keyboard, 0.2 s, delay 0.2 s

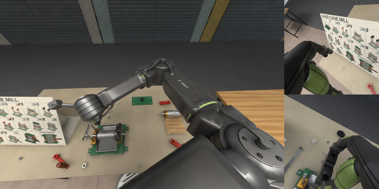R -226 413 255, -27 96 -4, -9 1 100, 77, tips 15 2 125, 23 94 125, 6 94 125, -10 43 56, -22 41 51. L -478 267 108, 0 100 0, 88 0 -47, 96, tips 15 10 123, 24 -103 125, 6 -104 125, -10 -40 66, -21 -40 59. Base. Head -28 47. Camera 1419, 0 73 68, 100 0 0

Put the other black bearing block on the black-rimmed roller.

R> a3 r5 s13 x15
